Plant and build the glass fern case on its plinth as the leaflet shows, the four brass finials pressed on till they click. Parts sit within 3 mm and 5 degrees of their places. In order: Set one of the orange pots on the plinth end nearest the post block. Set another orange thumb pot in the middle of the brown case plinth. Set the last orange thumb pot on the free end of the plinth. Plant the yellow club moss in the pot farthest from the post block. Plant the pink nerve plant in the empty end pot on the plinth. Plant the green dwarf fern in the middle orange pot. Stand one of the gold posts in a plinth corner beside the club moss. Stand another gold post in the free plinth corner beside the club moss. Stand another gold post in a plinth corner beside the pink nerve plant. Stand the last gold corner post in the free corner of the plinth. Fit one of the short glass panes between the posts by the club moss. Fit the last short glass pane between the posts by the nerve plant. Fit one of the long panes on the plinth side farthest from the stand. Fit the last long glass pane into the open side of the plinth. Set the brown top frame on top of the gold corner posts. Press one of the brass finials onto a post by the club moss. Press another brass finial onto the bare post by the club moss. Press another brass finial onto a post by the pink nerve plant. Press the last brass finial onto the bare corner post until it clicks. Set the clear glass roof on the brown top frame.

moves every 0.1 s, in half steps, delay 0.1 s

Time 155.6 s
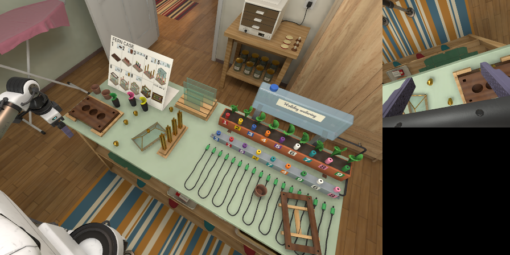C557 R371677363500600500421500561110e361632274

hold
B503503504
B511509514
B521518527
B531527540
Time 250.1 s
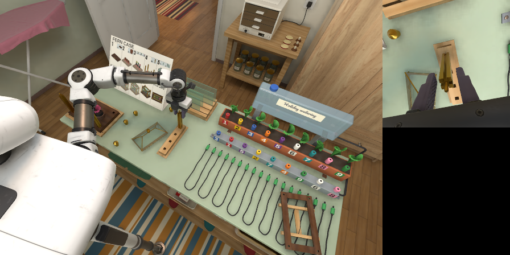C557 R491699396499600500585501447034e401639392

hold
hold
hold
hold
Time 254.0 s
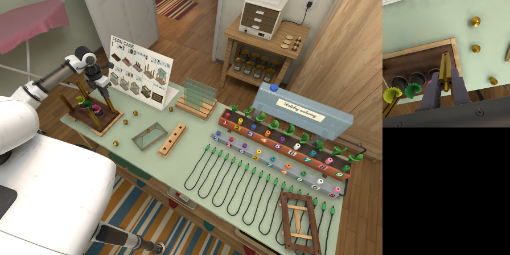C557 R398692421500600500585500447018e340650354

R502530500
R500528500
R500518500
hold
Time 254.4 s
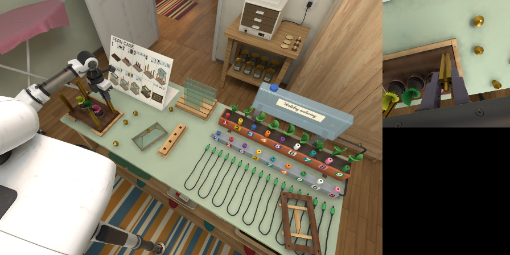C557 R398697421500600500585500447018e339653354

hold
R500500500500500500510
R500500500500500500509
hold
hold
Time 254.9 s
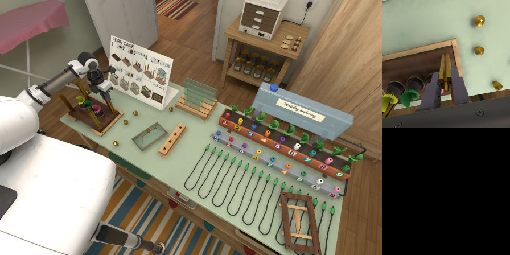C557 R398698421499600500585500447027e339653354

hold
hold
R502484500
R502454500e506470501
R506424499500498500500e513452504
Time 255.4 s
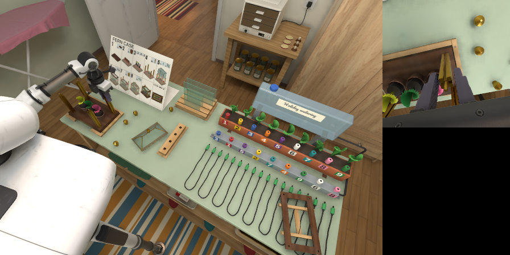C557 R398695421500600500585500447027e340650354

R510404500500494500500e517446507
R529412501500488500500e525452518
R558440505500476500500e535456531
R580472505500468500500e543464540
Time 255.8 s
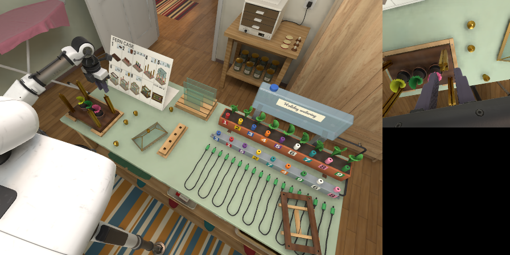C557 R403677422499600500588500453027e345640357

R588496506500464500500e545472541
R588508504500464500500
R588512506500464500500
R588514506500464500500e551484542
